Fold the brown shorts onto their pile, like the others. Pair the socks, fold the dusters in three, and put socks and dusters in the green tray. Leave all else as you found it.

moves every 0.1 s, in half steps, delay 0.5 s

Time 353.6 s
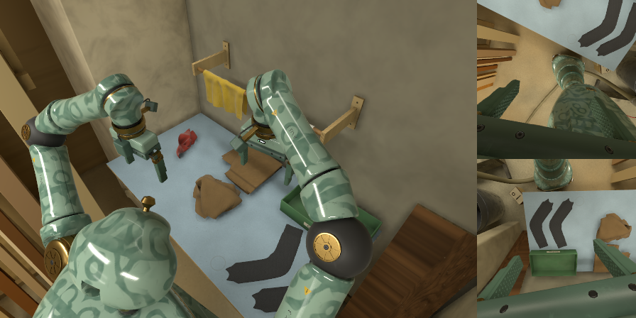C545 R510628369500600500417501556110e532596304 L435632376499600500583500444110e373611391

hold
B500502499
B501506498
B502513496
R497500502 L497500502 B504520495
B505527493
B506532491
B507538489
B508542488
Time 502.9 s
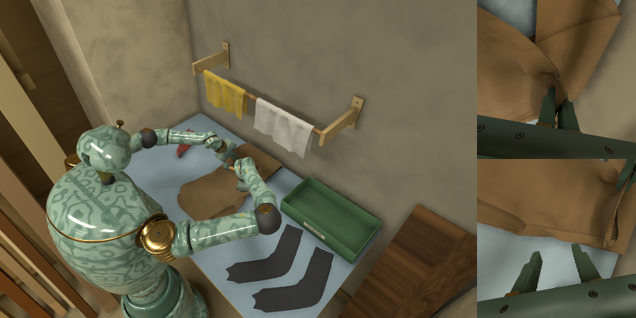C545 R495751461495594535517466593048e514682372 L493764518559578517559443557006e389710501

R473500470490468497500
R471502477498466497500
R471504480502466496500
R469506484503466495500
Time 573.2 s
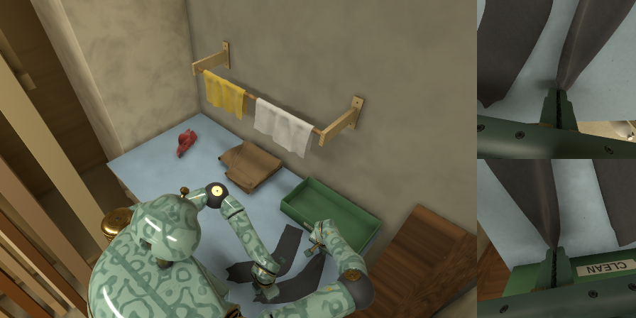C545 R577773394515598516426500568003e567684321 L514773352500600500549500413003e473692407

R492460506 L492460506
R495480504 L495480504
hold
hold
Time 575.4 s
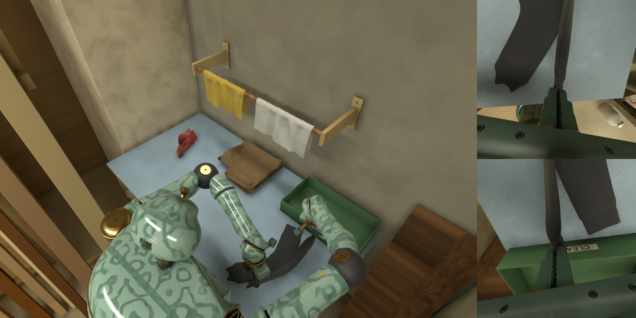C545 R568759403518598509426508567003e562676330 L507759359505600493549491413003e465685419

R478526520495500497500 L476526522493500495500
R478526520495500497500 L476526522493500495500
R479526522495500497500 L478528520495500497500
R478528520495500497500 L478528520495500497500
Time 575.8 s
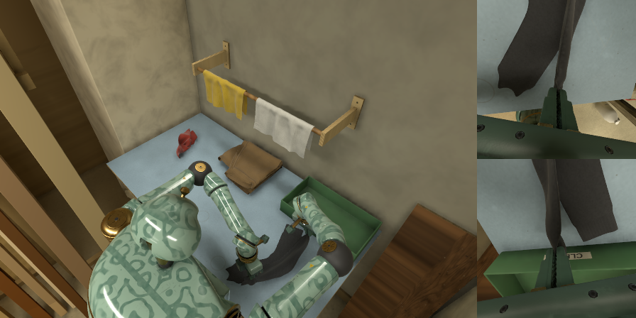C545 R563766409522597503427514567003e555681341 L502766364509599487548484414003e457691428

R478528520495500497500 L479528522495500497500
R478526520495500497500 L479528522495500497500
R479526522496500495500 L478528520495500497500
R481528521496500495500 L479530519495500497500
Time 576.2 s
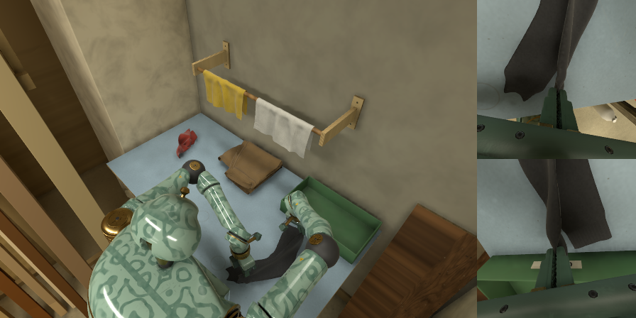C545 R558771413525597499427519566003e549686348 L497772369512598482548478415003e449696434

R481532518 L481530518495500497500
R484532515496500498500 L482530517496500498500
R487526513496500498500 L486526514496500498500
R489518509498500497500 L490520510
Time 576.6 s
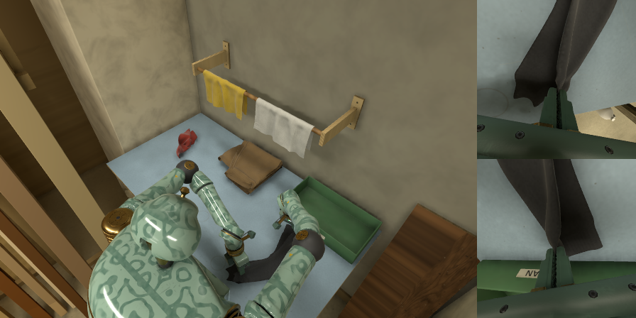C545 R554777418527596496428523565003e542692355 L493778373515596478547474416003e442701439

R495508504 L494510505
hold
hold
R499500498
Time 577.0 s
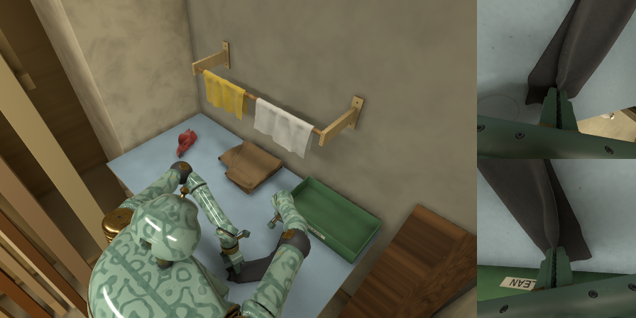C545 R550783421528596493428526565003e536698359 L490784377516595475547470417003e437704441

hold
R499498498500500500515 L499498498500500500515
R497498502 L497498502
R493494508500500500522 L493496511499500498516
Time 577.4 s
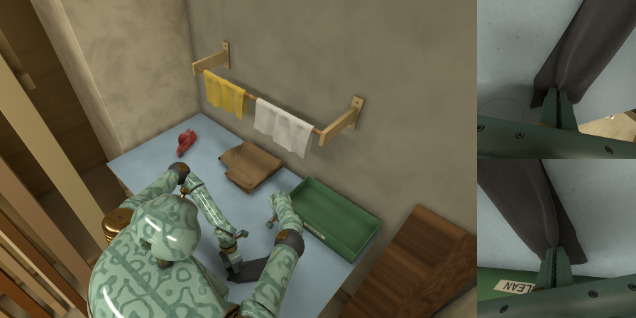C545 R549785422529595493428527564003e532702360 L489786378517595474547470417003e434706442

R487486510 L488486517
R485476507500500500503 L485474520500500500504
R486462501e512474498 L485462520
R486454496500502500504 L485456522501500502503
R488454492504510505500 L483456524502494503500
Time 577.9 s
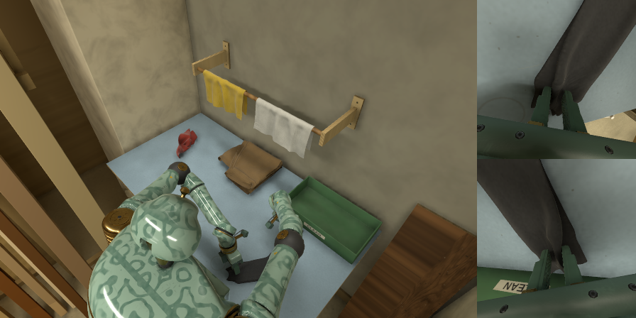C545 R549785422529595493428527565030e532702361 L488786378517595474547469417030e434706442

R487460487509518508503 L481460528507488505504
R489462480512524511500 L482462529508486507500
R490464477513526513504 L481464531509484508503
R489466473513526513500 L479466532507484509500
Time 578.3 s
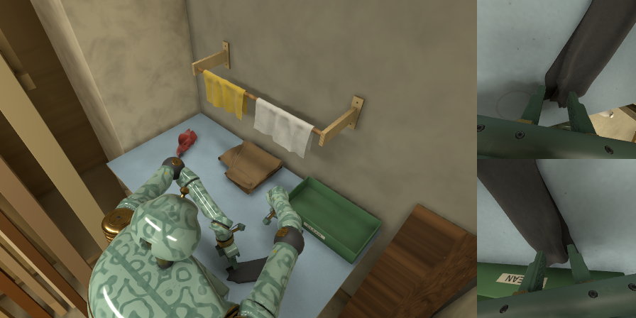C545 R546779423529595492428527564038e532699361 L485779383517595474547469417037e429701444

R488466469513524513504 L478466533506484508504
R487466464512524511500 L477466536508484507500
R490470462512524511500 L479470535508486507500
R493476465510520510500 L481476528506488508500
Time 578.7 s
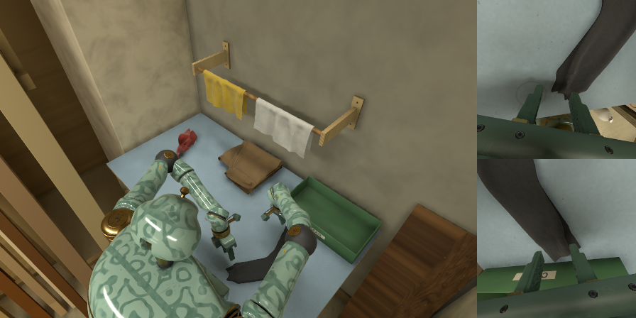C545 R544771420523597495437518575045e539690357 L481771389515597480554475420044e424694447

R496482473506514508500 L486484521505492506500
R498490484502508503500 L492490512502496503500
hold
L500500500
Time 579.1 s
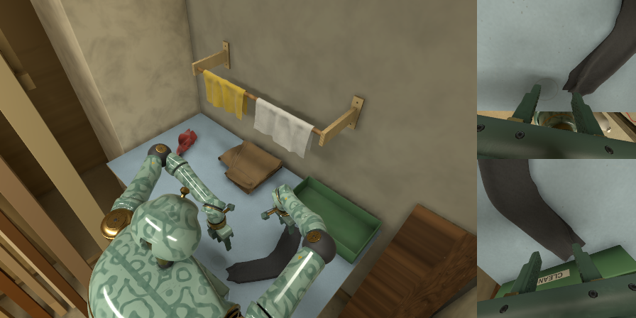C545 R541764413514599501451506587049e549683348 L477764396512598487565482426048e418687448

R500500500
R499500498500502500503 L498498501500500500503
R490500490501508502500 L490494510503498500500
R481500479500518503500 L482490519503496500500
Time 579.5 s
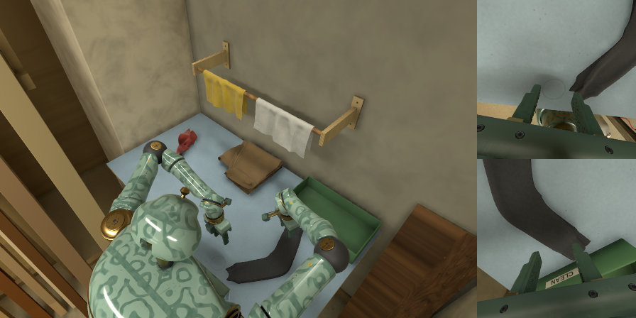C545 R541760409510599504459500591049e555680341 L474761400509599490569486429048e415683448

R472498471500528503500 L472486530502494503500
R463498466501534504500 L466482537504492505503
R457500462499538506500 L464480541504492505500
R459500464499538506503 L466482540504492505500
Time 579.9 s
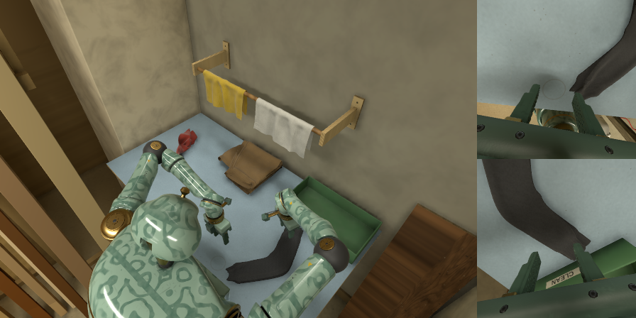C545 R540761408510599504461500592052e555680341 L474761401509599490569487429051e414683448

R459500464499538506500 L467482542505492506500
R458502467499538506500 L470482542505494506503
R458502467501538504500 L471480541505492506500
R458500470501538504503 L473480540505492506500
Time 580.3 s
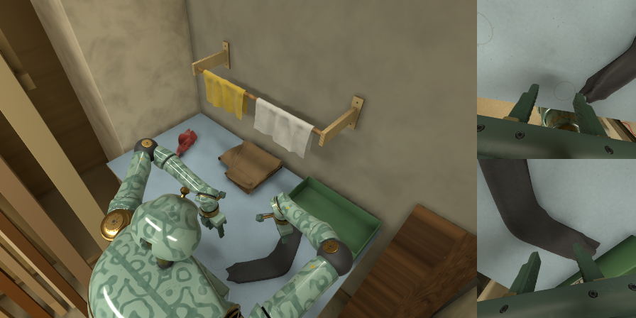C545 R534761402508600503480499598052e557679339 L468758407508599493573489432054e407681449

R458500470499540506500 L474482538504492505500
R459502471499540506500 L476484537504492505503
R459502474501538504500 L477482536504492505500
R457502475501538504500 L482482535504492505500
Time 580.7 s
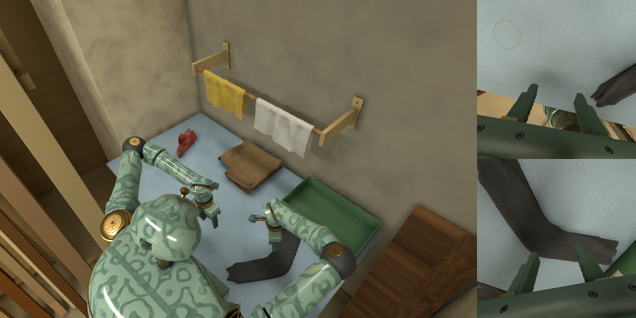C545 R525761395505600501508499600055e558680337 L461754416505600496577494436057e397678448

R456504477500538503500 L485484535502490503500
R453506476498538501503 L486486534501488502504
R451508477500538500500 L487486536502488499500
R450510479500538500500 L490486536502488499500
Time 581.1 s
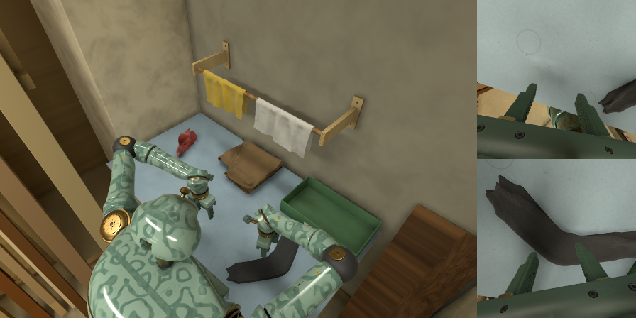C545 R517761388501600500537500593058e559681335 L456750425501600498580498441060e389676447

R450514479500540500500 L492484535500488500500
R452516482500540500503 L493486536500488500503
R453518483501538502500 L492486535501488502500
R453520486500538500500 L492484532501488502500
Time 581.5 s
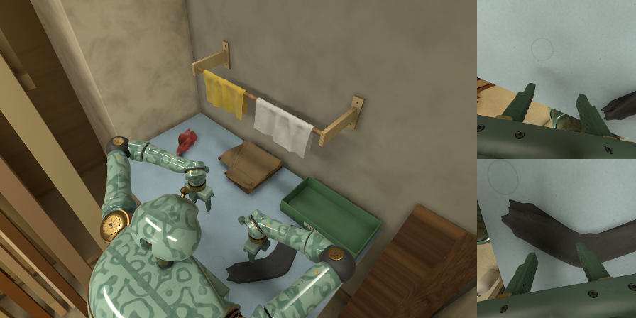C545 R506763383500600500564500577061e558685338 L452746433500600500585500448064e383675445

R456524487500538500500 L491482530500490500500
R461530490500538500500 L488484527500490500503
R468538492500540500500 L486482524500488500500
R473546496500538500503 L485478522500486500500
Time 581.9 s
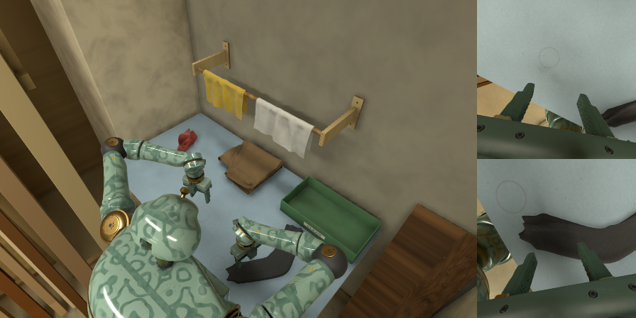C545 R497765379500600500581500558064e556689341 L451744440500600500589500455067e380675444

R480554498501530502500 L485480517500488500500
R489554499501522502500 L489484512501492502500
R494534499500512500500 L495490504501496502500
R499512498 L500496500
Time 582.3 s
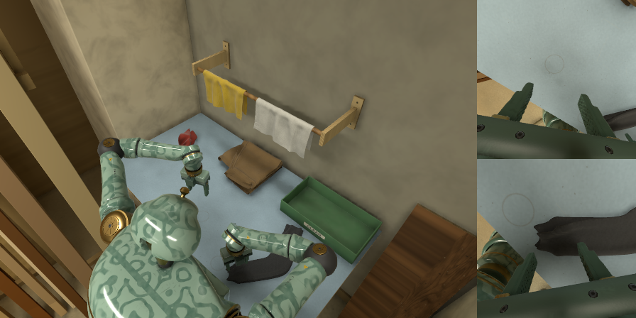C545 R488771377500600500594500533064e552696346 L449741446500600500593500462070e377674443

hold
hold
L499500498
hold
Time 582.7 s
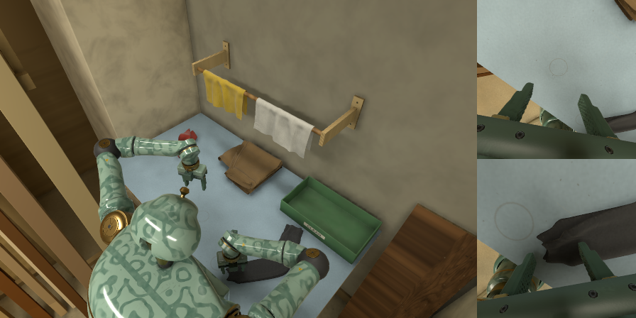C545 R485782376500600500599500513067e549706347 L446737450500600500595500469070e374674442

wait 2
R499504498502500499500
R500510497
R499518496500500497500
R502520496501500494500
R500518497
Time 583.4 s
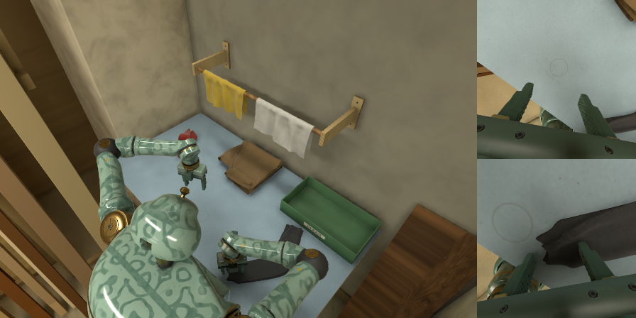C545 R485783376500600500599500513067e548707347 L446737450500600500595500470070e375674442

R500514497500500497500
hold
hold
R499500498
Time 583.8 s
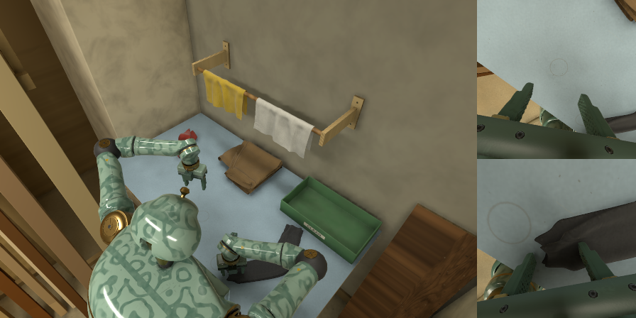C545 R485786376502600500599498513067e548709348 L446737450500600500595500470070e375674442

hold
hold
hold
R500502500
R500504500
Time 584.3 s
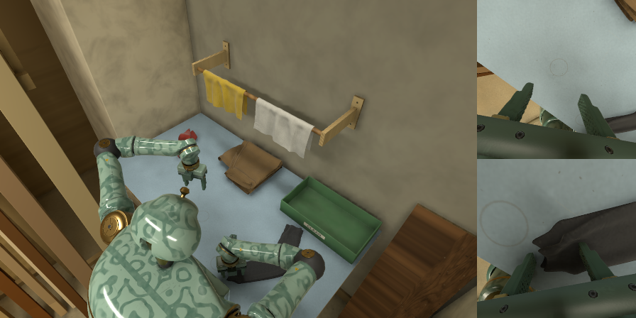C545 R485788375504600500599496513067e546710348 L446737450500600500595500470070e375674442

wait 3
R503502498500500500493
R507502499500500500486
R508502501
R508504501500500503492
R508504501
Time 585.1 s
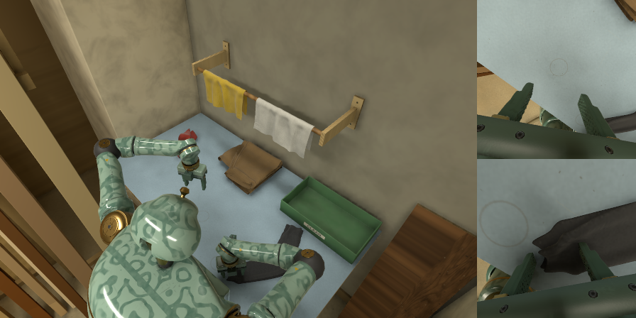C545 R485788375504600500599496513067e546710348 L446737450500600500595500470070e375674442

R509504498500500500494
R510504500500500500500
R510504500498500501493
R510504500
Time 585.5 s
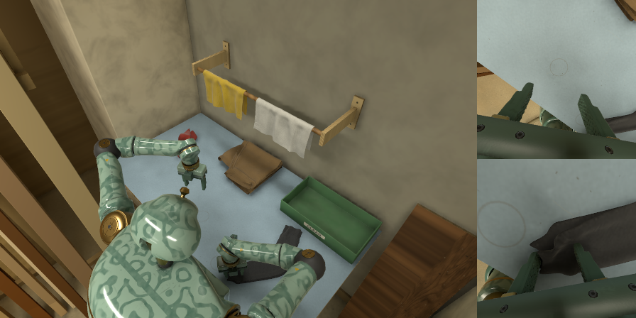C545 R486788376504600500599496513045e547710348 L446737450500600500595500470070e375674442

R507504499500500500494
R508504501
R508506501500500500493
R510506500
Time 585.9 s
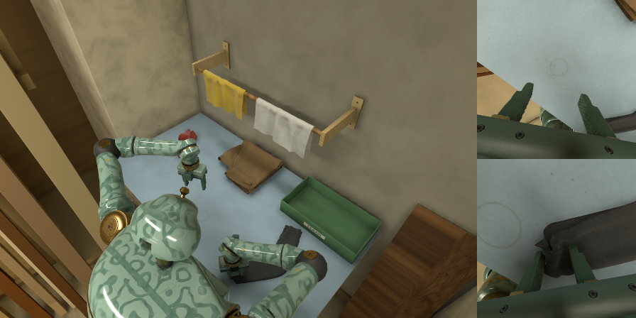C545 R488788376504600500599496513031e548709347 L446737450500600500595500470070e375674442

R510506500501500502493
R510506500
R510506500
hold
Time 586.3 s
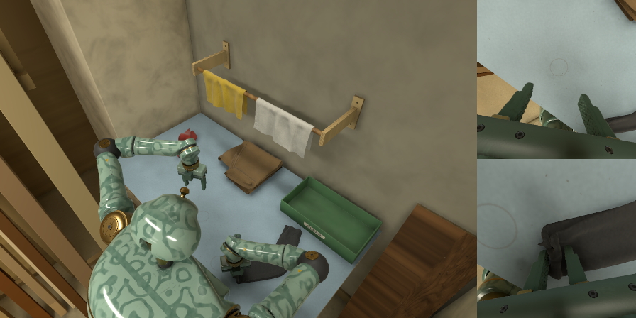C545 R489788376504600500599496513018e549709346 L446737450500600500595500470070e375674442

hold
hold
hold
R503506498499500498494
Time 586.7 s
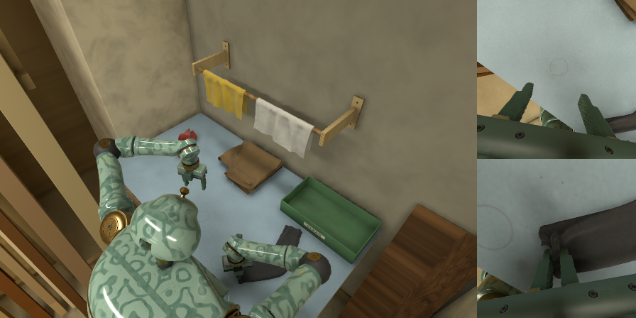C545 R491788376503600501599497513011e550709345 L446737450500600500595500470070e375674442

R503506498499500498494
R502506499498500501494
R502506499
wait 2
R502506499500500500490
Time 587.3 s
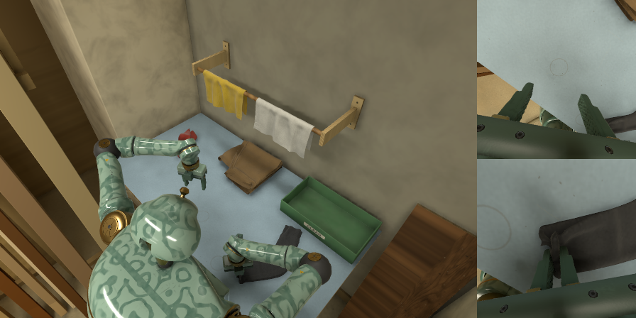C545 R491788376504600501599496513006e550709345 L446737450500600500595500470070e375674442

hold
hold
hold
hold
hold
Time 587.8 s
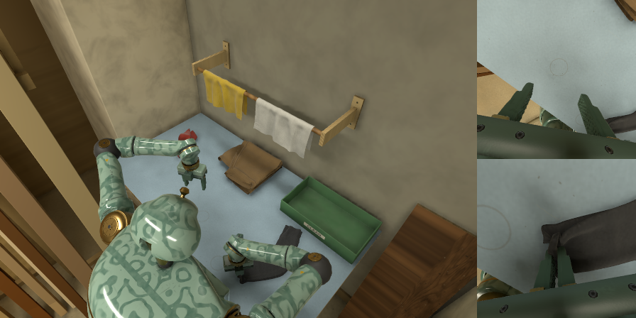C545 R491788376503600500599497513006e551709345 L446737450500600500595500470070e375674442

R503494500499498498500
R504482502495494497500
R507468505492490496500
R509456508492486496500
R513454510492486496500
R514456512491486495500
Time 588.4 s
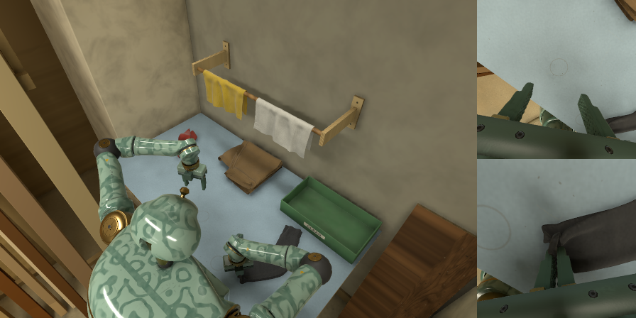C545 R491788376503600500599497513005e551709345 L446737450500600500595500470070e375674442

R516458513491486495500
R517458515492486496500
R522460515493488498500
R527462517493488498500
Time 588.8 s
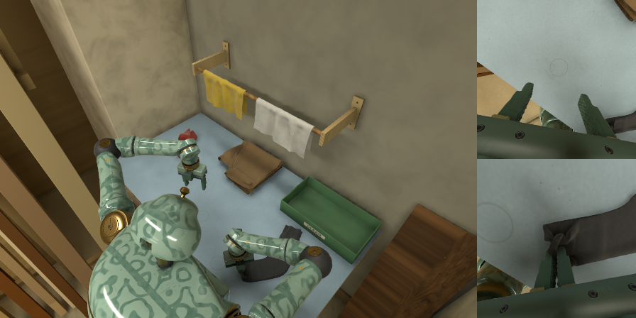C545 R493779378507600495597494523005e550701347 L446737450500600500595500470070e375674442

R529464518492488496500
R528466519492488496500
R525472518493490498500
R520480512496494498500
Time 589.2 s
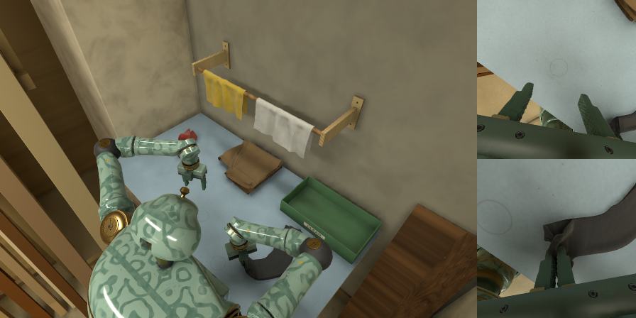C545 R497771381511599490594493532005e549692349 L446737450500600500595500470070e375674442

R512490506499496498500
hold
hold
hold
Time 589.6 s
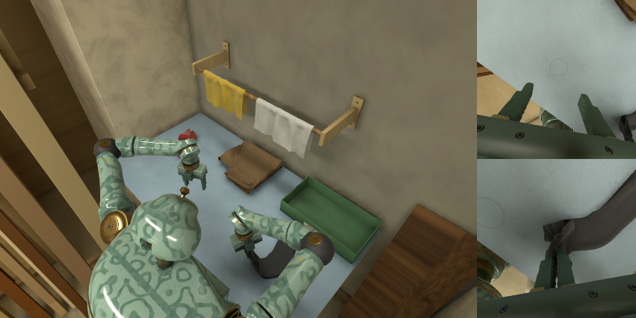C545 R503764385513598486592493540005e549687349 L446737450500600500595500470070e375674442

hold
hold
hold
hold
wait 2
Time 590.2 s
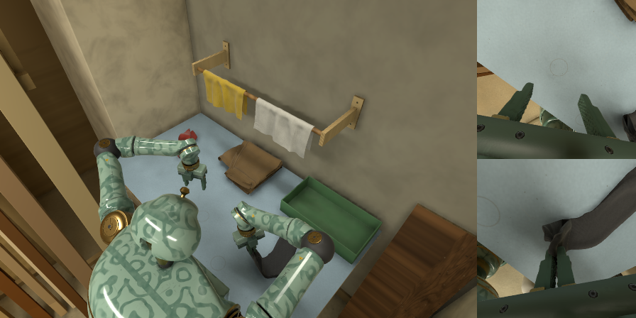C545 R505763386514598485591493542005e548684349 L446737450500600500595500470070e375674442

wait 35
R508492507498496501500
R518486513498494501500
R529480520496492501500
R536480525494488502500
R540482527494486502500
R540486527496488501500
R538488526496488501500
R538494526497486502500
